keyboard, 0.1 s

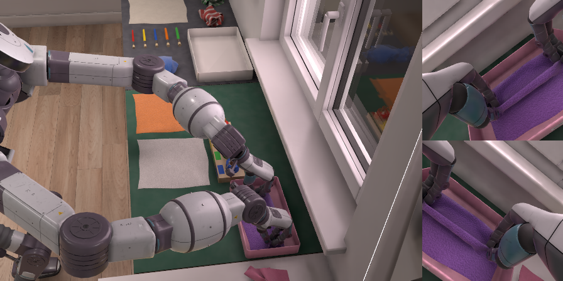R 237 1257 882, -4 100 -2, 96 4 27, 0, tips 22 51 152, 29 70 154, 6 69 153. L 206 1258 1067, -4 100 0, -100 -4 -6, 0, tips 22 -50 152, 30 -70 154, 6 -67 154. Base. Camera 1287, 3 69 72, 100 -4 0

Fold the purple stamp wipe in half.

R> a3 L> a3
